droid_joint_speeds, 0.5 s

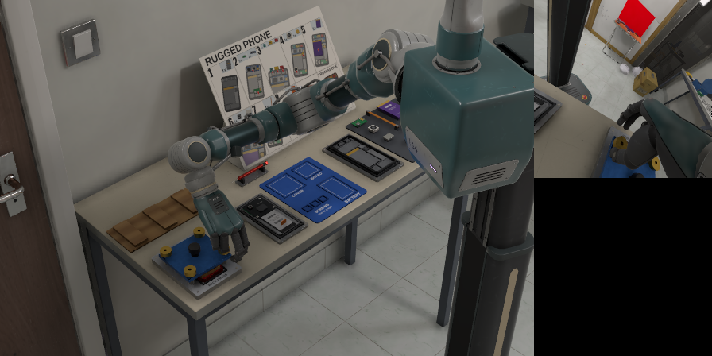R joints 20 45 -25 95 85 -94 -85, 419 -208 56, 0 0 -100, -33 94 0, 39, tips 14 16 125, 24 71 125, 6 71 125, -10 40 66, -21 39 59. Torso joints 761. Base. Camera 742 1049 1205, -25 -76 -60, -94 33 -2

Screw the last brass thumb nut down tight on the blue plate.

[0.01, -0.06, -0.05, 0.05, -0.05, 0.02, 0.09, 0.73, 0.000, 0.013, 0.000, 0.000, 0.000, 0.000, 0.000, 0.000, 0.000, 0.000, 0.000, 0.000, 0.000, 0.000, 0.000, 0.000, 0.000, 0.000, 0.000]
